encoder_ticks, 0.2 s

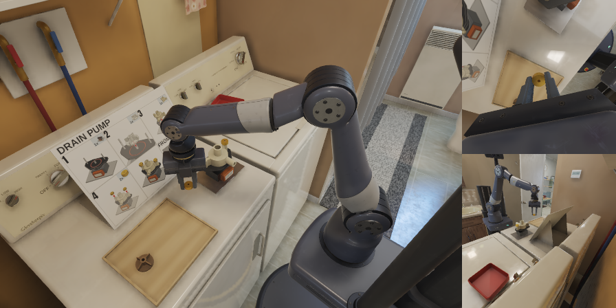R joints -30 33 71 0 76 -110, 485 249 142, 0 0 -100, -64 -77 -1, 25. Torso joints 511. Camera 42 553 757, 49 -54 -69, -75 -67 0
1705,2419,2859,2051,2910,793,25,511

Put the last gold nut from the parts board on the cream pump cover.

1766,2411,2844,2046,2932,539,20,511
